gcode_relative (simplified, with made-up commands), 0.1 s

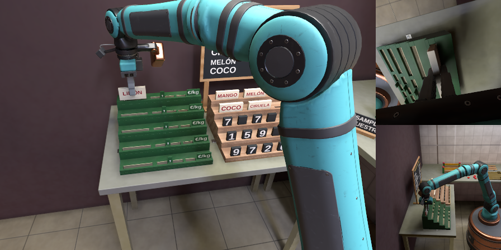R 521 653 145, 1 0 -100, 91 42 0, 10. Camera -169 280 526, 80 20 -57, 25 -97 2

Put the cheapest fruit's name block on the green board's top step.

G91 G1 X0.0 Y0.2 Z-2.4 A0.0 B0.0 C0.0 S0.3
